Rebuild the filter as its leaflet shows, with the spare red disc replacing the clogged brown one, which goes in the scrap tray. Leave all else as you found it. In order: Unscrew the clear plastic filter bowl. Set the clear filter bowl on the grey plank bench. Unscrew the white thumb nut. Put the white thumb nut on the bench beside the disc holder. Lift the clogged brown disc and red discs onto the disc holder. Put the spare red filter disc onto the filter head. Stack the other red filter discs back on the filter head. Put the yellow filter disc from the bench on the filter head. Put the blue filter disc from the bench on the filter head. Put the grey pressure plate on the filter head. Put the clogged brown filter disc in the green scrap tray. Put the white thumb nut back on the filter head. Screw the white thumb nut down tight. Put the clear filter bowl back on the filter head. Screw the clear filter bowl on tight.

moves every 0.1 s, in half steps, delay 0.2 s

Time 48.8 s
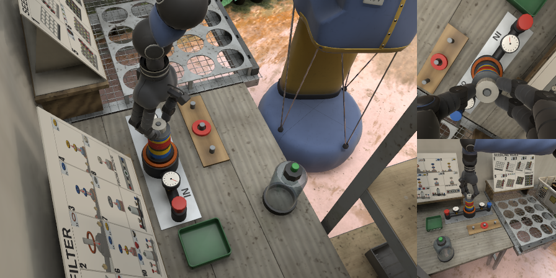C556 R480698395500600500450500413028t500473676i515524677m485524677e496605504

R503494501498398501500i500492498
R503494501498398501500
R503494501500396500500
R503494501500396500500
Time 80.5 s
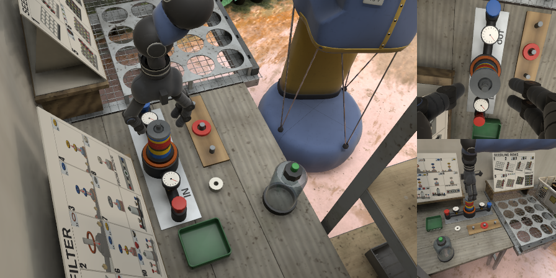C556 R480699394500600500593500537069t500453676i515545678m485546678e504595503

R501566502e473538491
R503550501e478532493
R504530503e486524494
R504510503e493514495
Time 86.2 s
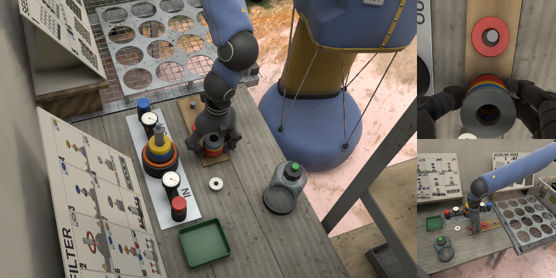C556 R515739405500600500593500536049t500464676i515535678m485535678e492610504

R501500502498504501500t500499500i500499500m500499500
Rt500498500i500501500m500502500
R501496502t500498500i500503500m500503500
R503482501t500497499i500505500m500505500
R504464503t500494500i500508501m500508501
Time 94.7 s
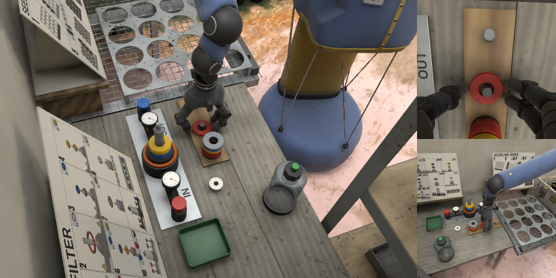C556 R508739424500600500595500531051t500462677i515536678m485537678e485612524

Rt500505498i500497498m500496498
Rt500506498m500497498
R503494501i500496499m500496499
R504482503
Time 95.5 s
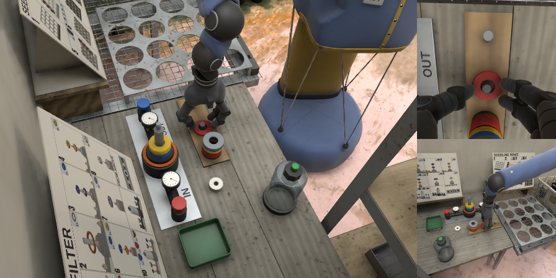C556 R508732424500600500595500531037t500470676i515530677m485530677e486608526

R489390488t500503501i500491501m500491501
R479392477t500503501i500497501m500496501
R470396468t500504500i500495500m500495500
R460408457t500504499m500497499
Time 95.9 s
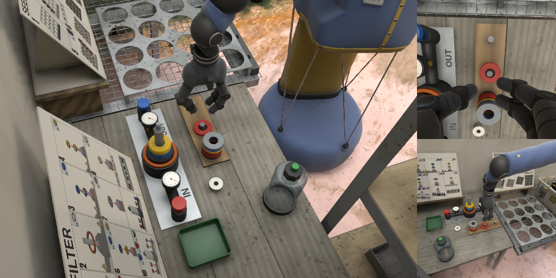C556 R505710422500600500595500531025t500475677i515523678m485523678e493598529

R450418447t500508497i500493498m500493498
R439436437t500502500i500499500m500498500
R433452431t500504499i500497499m500497499
R430468430t500497502i500502501m500502501
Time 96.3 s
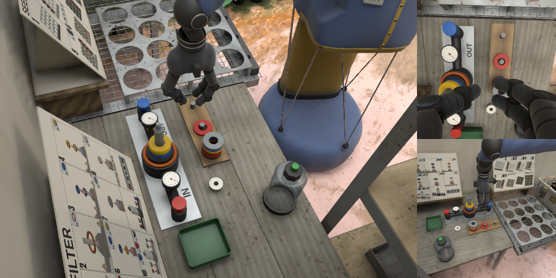C556 R495692410501600500595499531014t500481675i515518677m485518677e503589521

R434478433
R449488450
R468494469
R486496489
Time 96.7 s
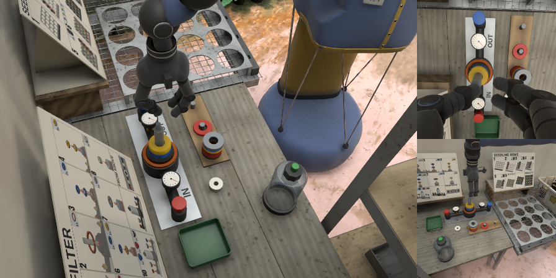C556 R482688396501600501595498531018t500479677i515520678m485519678e510588505

R497496499
hold
hold
R512498510t500492500i500508500m500508500
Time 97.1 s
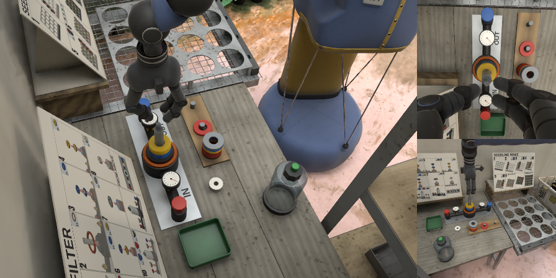C556 R480688394501600500595499531018t500479677i515520678m485520678e511588503

R523498522t500483500i500516500m500517500
R540500543t500478500i500522500m500522500
R557504558
R567514569
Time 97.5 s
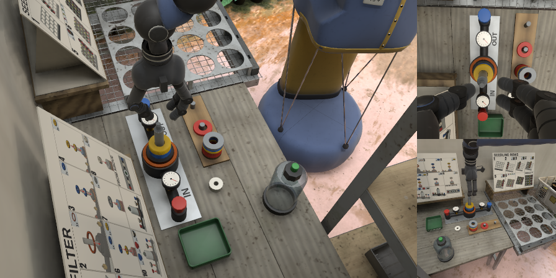C556 R484688399500600500595500531048t500463677i515534678m485534678e509588509

R570524570
R566540567e465520554
R561552561m500501500
R552568554
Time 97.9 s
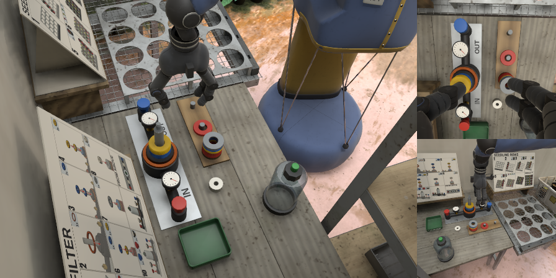C556 R497694413499600499595501531065t500455677i515543678m485543678e502589523

R544576547
R534586536
R527590527
R519596519
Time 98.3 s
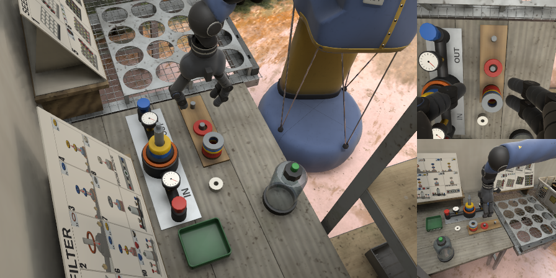C556 R507711422500600500595500531066t500455677i515543678m485543678e494598529

R514596513
R506588508
R505572504
R502548504498500501500
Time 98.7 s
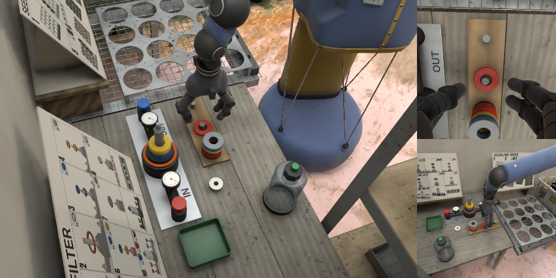C556 R509731425500600501595500531066t500455677i515543678m485543678e487608526

R501524502
R503506501
hold
hold
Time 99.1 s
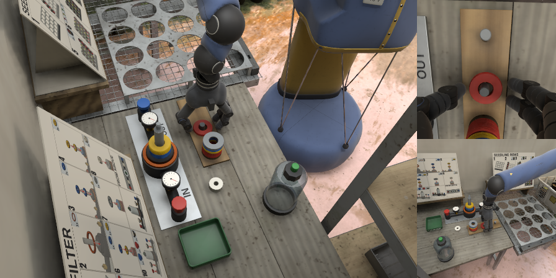C556 R509739425500600500595500531066t500455677i515543678m485543678e485612524

hold
R499498503500502500500t500509500i500492500m500492500
R498498501500504500500t500512500i500488500m500488500
R500496500500504500500t500512500i500488500m500488500
Rt500513500i500488500m500488500
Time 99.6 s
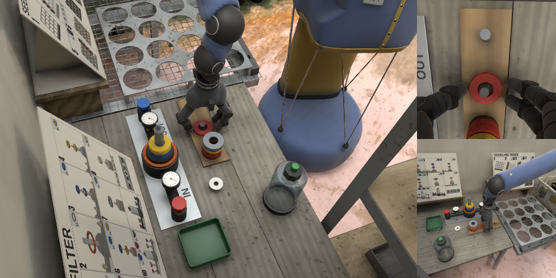C556 R509739425500600500596500529053t500462677i515537678m485537678e485612524

Rt500503499i500499500m500499500
Rt500505498i500498499m500497499
hold
Rt500508498i500494498m500494498
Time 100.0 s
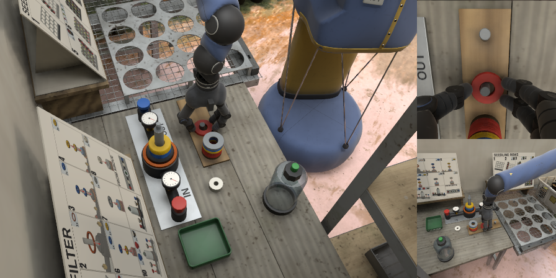C556 R509739425500600500596500529045t500466677i515533679m485533679e485612524

Rm500494499
hold
hold
hold
hold
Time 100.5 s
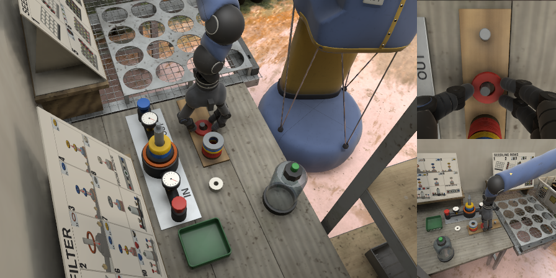C556 R509738425500600500596500529038t500470676i515530677m485531678e485612524

R502498504t500506499i500496500m500495499
R502496504
Rt500506499i500495500m500495499
R501496502t500504499i500495499m500495499
Rt500505499
Rt500506498i500494498m500494498
R503494501t500507498
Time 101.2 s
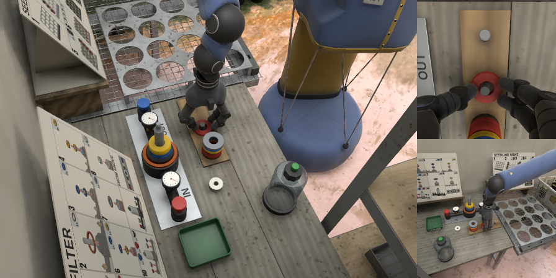C556 R509738425500600500596500529032t500474675i515528678m485529678e485612524

R501492502m500493498
R501488502i500494498
R501486502
R500486500
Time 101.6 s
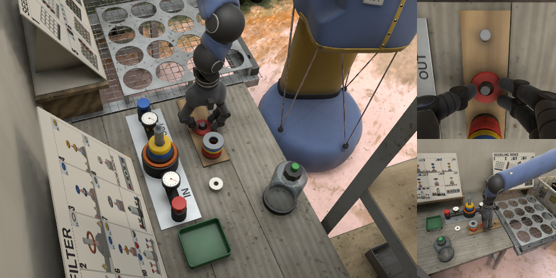C556 R509737425500600500596500529032t500474676i515528677m485528677e485611525

R500490500
hold
hold
R502488504
